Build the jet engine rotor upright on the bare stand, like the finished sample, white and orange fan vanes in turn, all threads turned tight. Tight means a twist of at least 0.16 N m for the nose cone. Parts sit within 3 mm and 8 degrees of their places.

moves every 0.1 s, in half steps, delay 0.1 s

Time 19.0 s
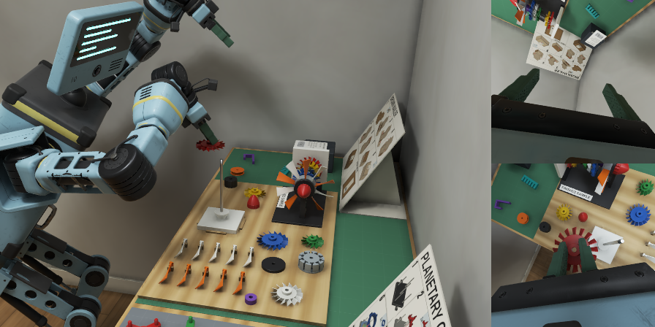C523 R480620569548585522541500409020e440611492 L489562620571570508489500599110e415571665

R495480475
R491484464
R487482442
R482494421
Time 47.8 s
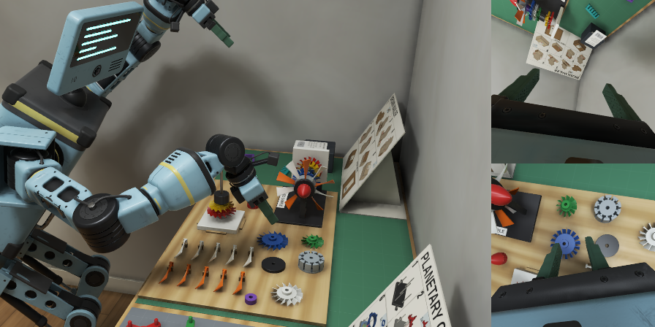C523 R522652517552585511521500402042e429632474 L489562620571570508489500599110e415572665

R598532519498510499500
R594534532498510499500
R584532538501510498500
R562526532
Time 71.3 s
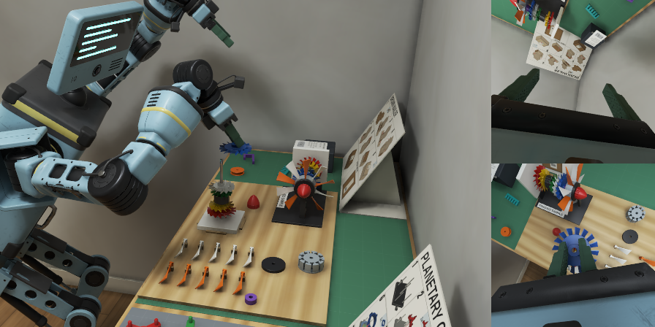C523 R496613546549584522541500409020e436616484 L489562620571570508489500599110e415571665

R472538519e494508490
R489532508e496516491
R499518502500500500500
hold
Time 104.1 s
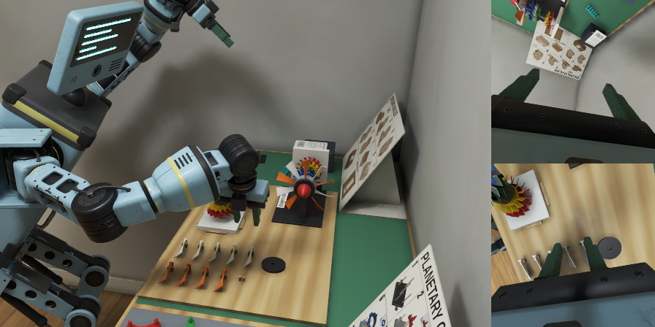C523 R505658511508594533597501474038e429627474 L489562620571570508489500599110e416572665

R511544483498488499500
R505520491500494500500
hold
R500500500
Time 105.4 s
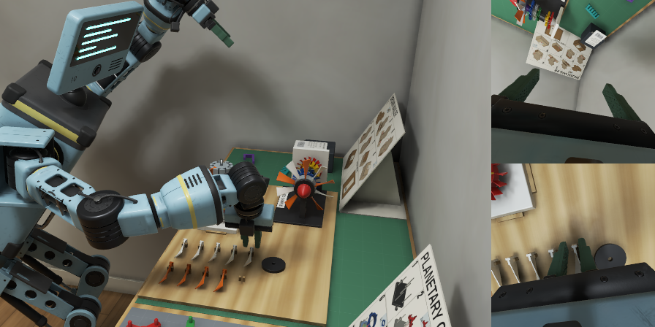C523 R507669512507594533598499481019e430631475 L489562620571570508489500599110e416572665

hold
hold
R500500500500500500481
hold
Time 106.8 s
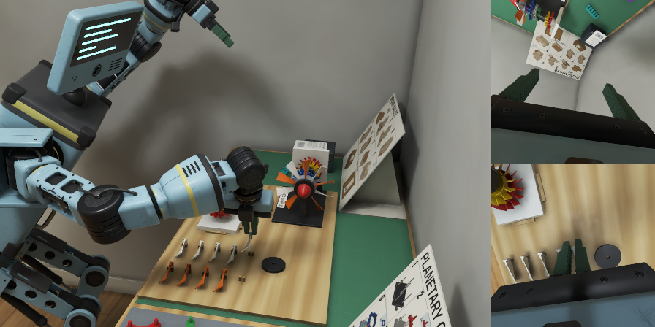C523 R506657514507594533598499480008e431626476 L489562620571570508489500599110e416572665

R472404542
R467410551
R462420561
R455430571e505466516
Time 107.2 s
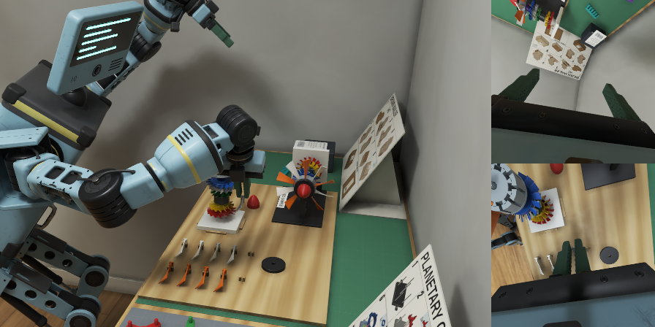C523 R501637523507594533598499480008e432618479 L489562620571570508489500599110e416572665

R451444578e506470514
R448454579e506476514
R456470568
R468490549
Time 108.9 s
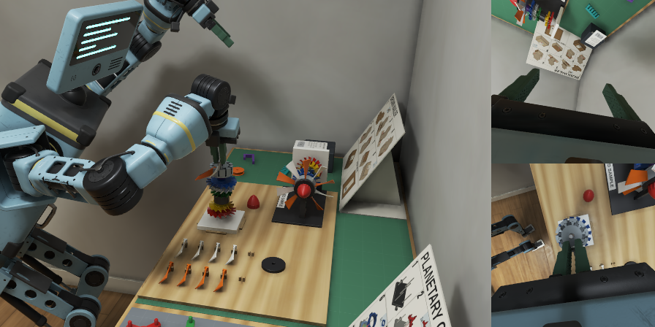C523 R486628546508594533598500479008e434614482 L489562620571570508489500599110e416571665

R500508500500506500500
R498506499500514500500
R497506501500524500500
R495506502500530500500
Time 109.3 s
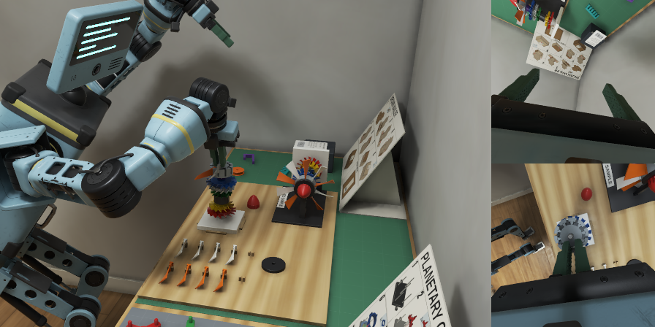C523 R486629546510594532596500471008e434615481 L489562620571570508489500599110e416571665

R495504502500534500500
R496502503500536500500
R496500503500536500500
R496500503500534500500
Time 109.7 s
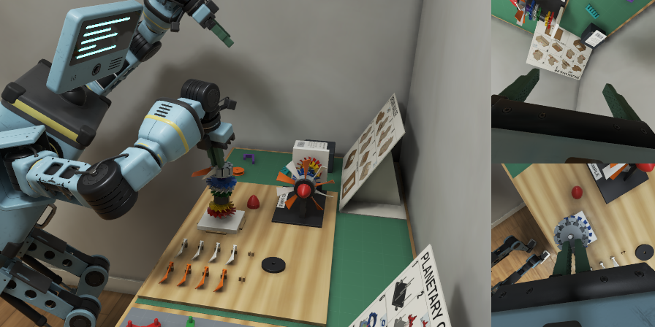C523 R485630547518594529585500448008e432615479 L489562620571570508489500599110e416571665

R495500502500534500500
R496502503500534500500
R496500503500530500500e497488501
R498500504500524500510
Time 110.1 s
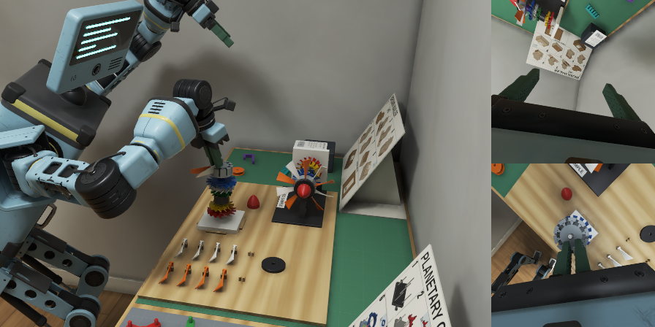C523 R484630547525594523569499428008e431614478 L489562620571570508489500599110e416571665

R499500502500514500509
R500498500
hold
R500500500
hold
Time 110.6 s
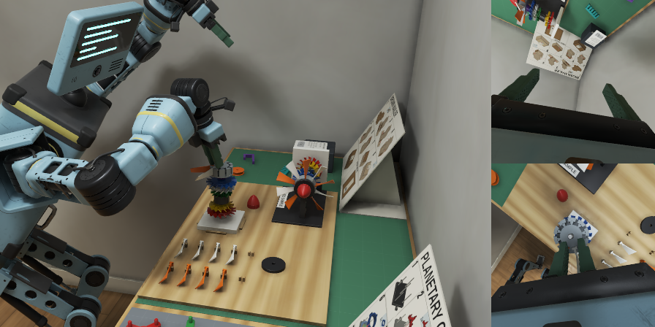C523 R484630548527594521563499422017e431612479 L489562620571570508489500599110e416572665

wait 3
R500486500500498500500
R500472500500494500500
R499460493500488500500
R501460480500486500521
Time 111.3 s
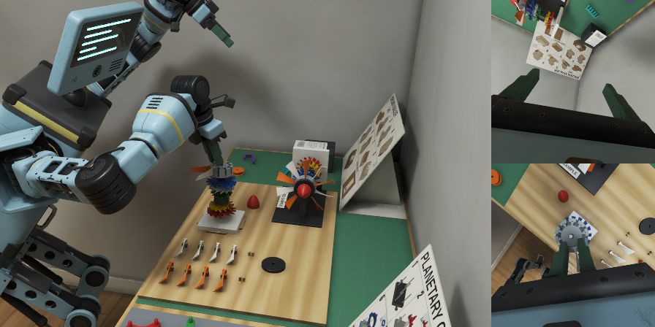C523 R484627548527594522564499424017e431611479 L489562620571570508489500599110e416572665

R505480455500484500500
R509508430500482500500
R512524412500480500500
R513528404500478500500
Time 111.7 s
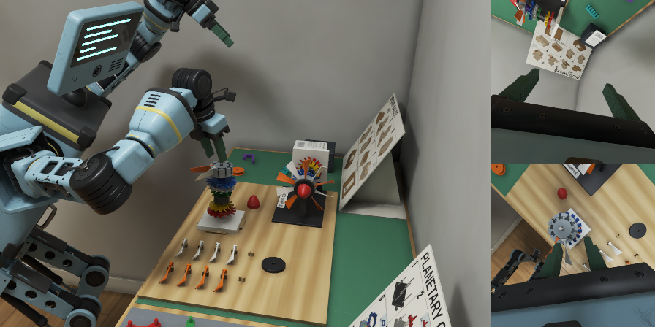C523 R485623539524594525573499432038e429612476 L489562621571570508489500599110e416572665

R512530403500478500500e460518459
R512532403500478500500
R512538407500478500500
R512548412500476500500
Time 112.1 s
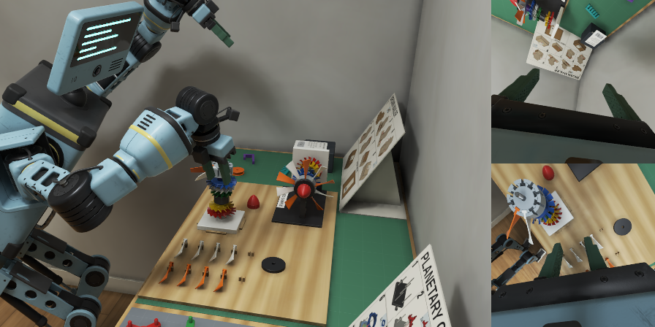C523 R487629518519594529583500445038e420616467 L489562620571570508489500599110e416572665

R511558418498476499500
R509566421498476499500
R507574429500476500500
R507582438500476500500
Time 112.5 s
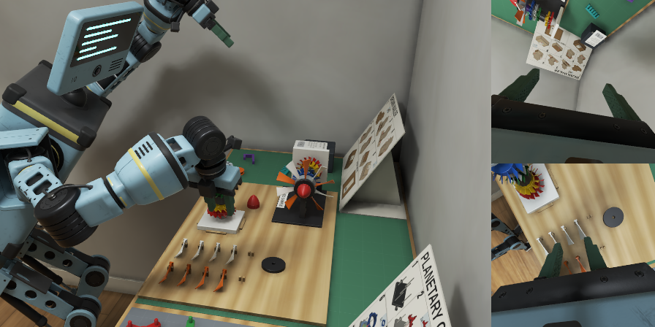C523 R489641500514594531592500460038e415622463 L489562620571570508489500599110e416572665

R508584446498478499500
R506578454498482499500
R504558466500486500500
R501536480500490500500
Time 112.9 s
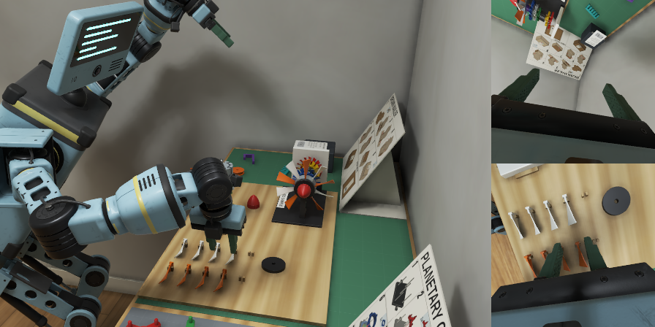C523 R491659488508594533597500476038e412627461 L489562620571570508489500599110e416572665

R500516491
hold
R500500500
hold
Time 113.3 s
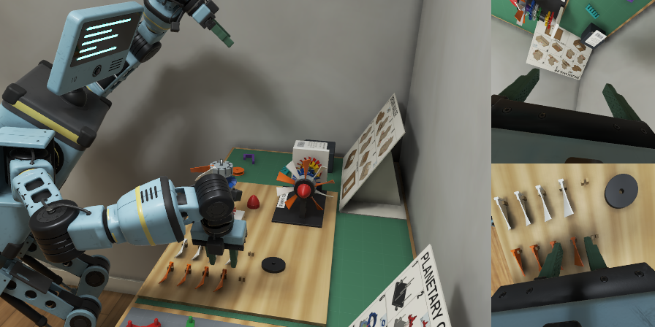C523 R491664485507594533598500480038e412629461 L489562620571570508489500599110e416572665

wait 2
R502506505500500500481
R503512511
R503520515
R503526515e500500500
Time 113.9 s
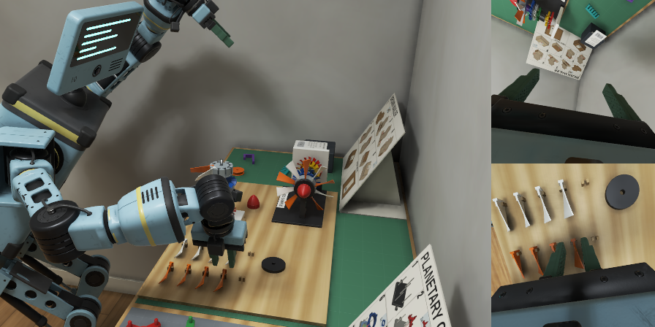C523 R491665486507594533598500480020e413629461 L489562620571570508489500599110e416572665

R501526512
R502518505
R499510502
hold
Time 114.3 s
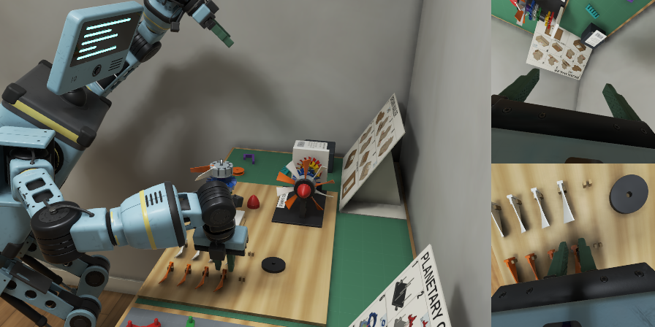C523 R492670489507594533598500480019e412629461 L489562620571570508489500599110e416572665

hold
R500500500500500500481
hold
hold
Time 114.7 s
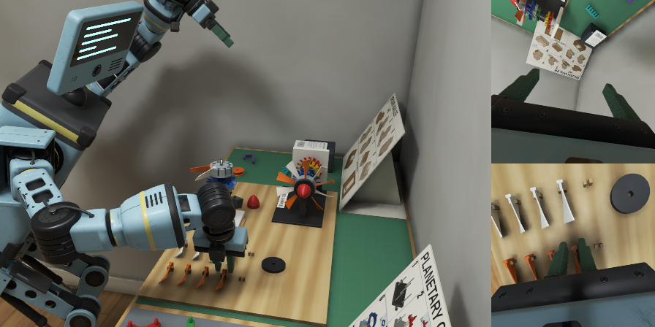C523 R491670489507594533598500480014e412630461 L489562620571570508489500599110e416572665

hold
hold
hold
R500484500
R500466504
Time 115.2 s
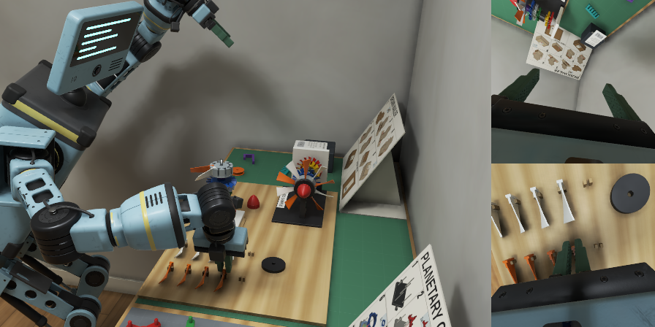C523 R491670489507594533598500480008e412630461 L489562620571570508489500599110e416572665

R500442522
R495428545
R492428568
R491432583
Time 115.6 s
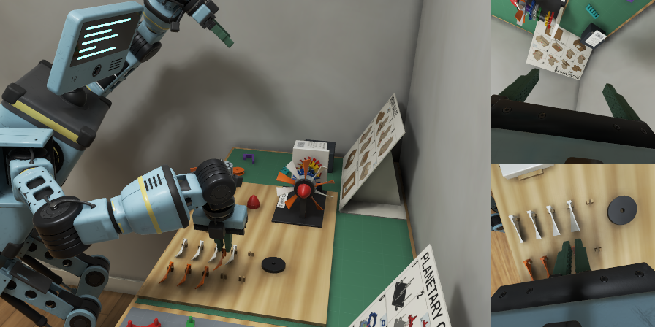C523 R491657495507594533598500480008e414627462 L489562620571570508489500599110e416572665

R491436588
R491438588
R491438588e535474529
R491436588e534466531
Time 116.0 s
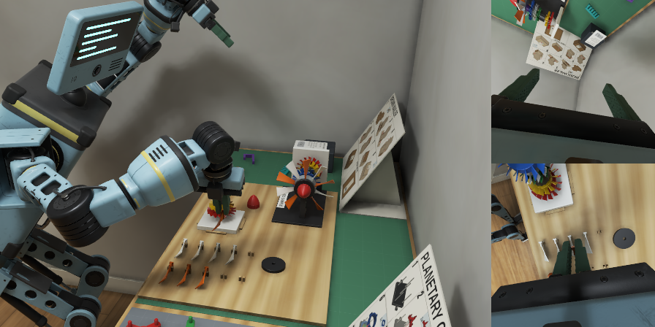C523 R489644514507594533598500480008e420623466 L489562620571570508489500599110e416572665

R491436588
R491438588
R491438588
R492442581
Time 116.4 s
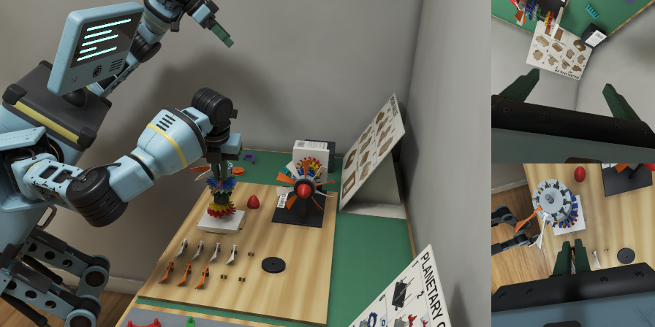C523 R487630533507594533598500480008e428616474 L489562620571570508489500599110e416572664

R493458566
R496480547
R498506526
R500522509
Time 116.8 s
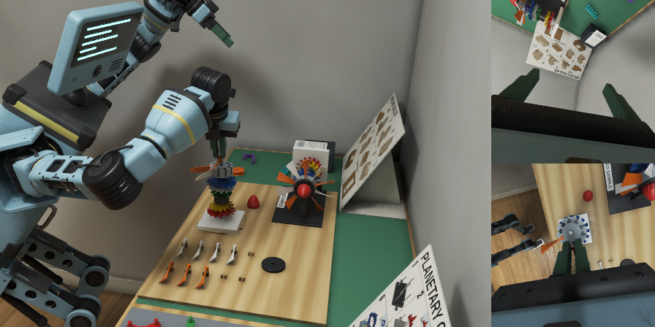C523 R486623546507594533598500480008e434611483 L489562621571570508489500599110e416572665

R500520500
hold
hold
R500500500
hold
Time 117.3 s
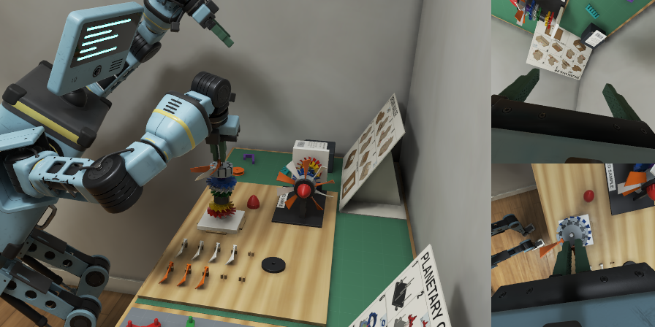C523 R486626546507594533598500480008e434613482 L489562620571570508489500599110e416572665

R500504500
R500508500
R500508500501500498500
R500508500
R498510499
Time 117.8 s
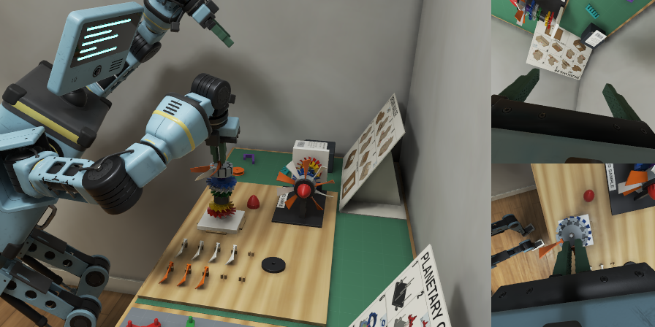C523 R486627546508594534598499480008e434613482 L489562620571570508489500599110e416572665

R499510502500502500500
R499508502500506500500
R499506502500510500500
R497506501500520500500
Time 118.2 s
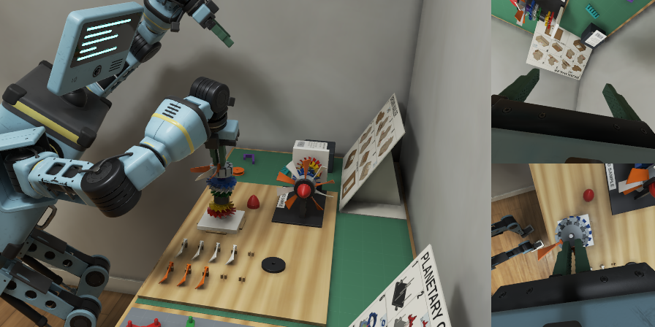C523 R486629546509594533598499478008e433614481 L489562620571570508489500599110e416572665

R496506500499530502500
R496504500500534500500
R495502502500536500500
R494500504500536500500
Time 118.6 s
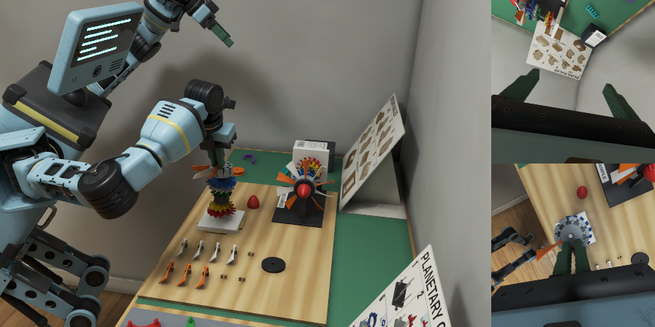C523 R485630547516594531590499456008e431614479 L489562620571570508489500599110e416572665

R495500504500534500500e492488494
R496500503500534500500
R496500503500534500500
R496502503499530502500
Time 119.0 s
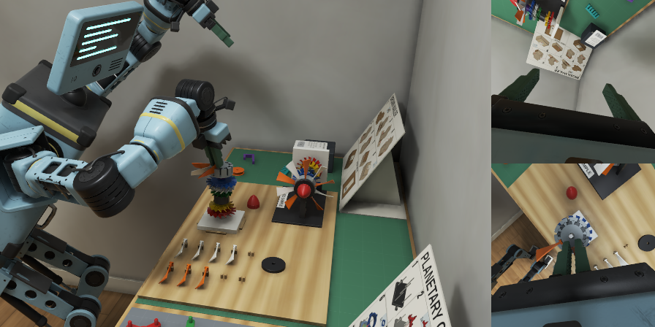C523 R484630547523594526578499437008e431613478 L489562620571570508489500599110e416572665

R499500502499524502510
R499500502500514500509
hold
hold
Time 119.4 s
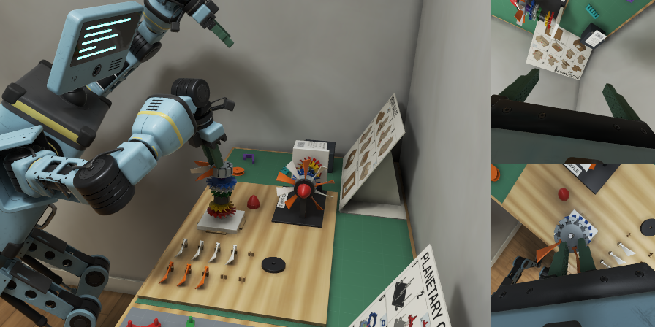C523 R484630548526594521565499424017e431612478 L489562621571570508489500599110e416572665

hold
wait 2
R500484500500496500500
R501470498500492500500
R502460492500486500500
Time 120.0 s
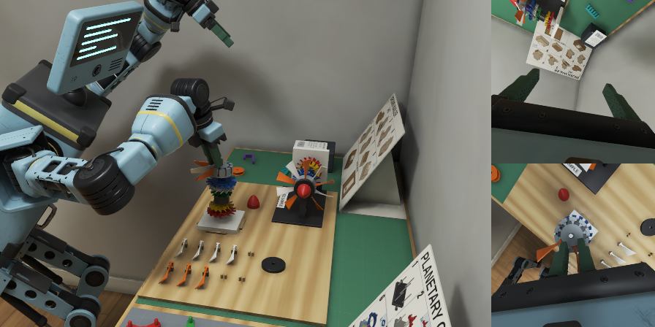C523 R484629548526594522566499425017e431611479 L489562620571570508489500599110e416572665

R505466482500482500521
R514492460500480500500
R524522436500478500500
R529542421502474501500
